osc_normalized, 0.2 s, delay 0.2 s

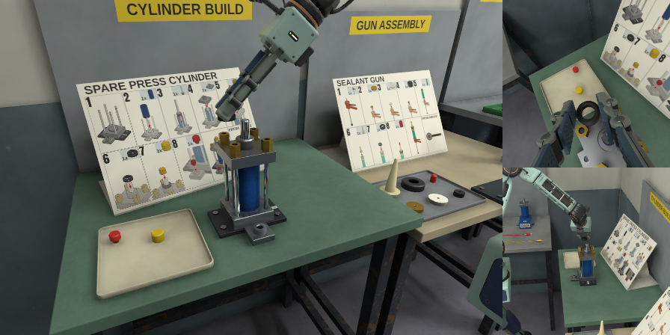R 502 246 257, 23 62 -75, 94 -35 0, 31. Base. Camera -9 458 400, 80 -40 -44, -45 -89 -1

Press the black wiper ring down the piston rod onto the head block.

[0.004, -0.027, -0.061, 0.003, -0.001, 0.014, 0.79, 0.000, 0.000, 0.000]
